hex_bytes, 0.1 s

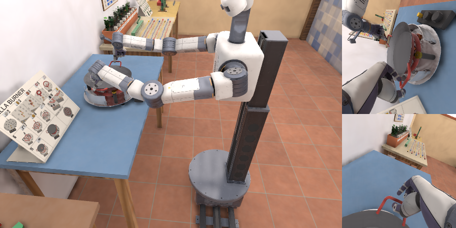R -389 655 1425, -31 95 4, 11 0 99, 13, tips 16 28 124, 15 67 125, 6 44 74, -10 40 66, -22 39 60. L -431 655 1057, -55 84 6, -11 0 -99, 12, tips 15 -28 124, 15 -66 125, 7 -44 74, -10 -40 66, -22 -39 60. Base. Camera 819, 0 63 78, 100 1 0

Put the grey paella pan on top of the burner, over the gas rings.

8407FF732800800800DEB80080080080080080080080080080080080080080080082B829726800800800DF4800800800800800800800800800800800800800800800800800800
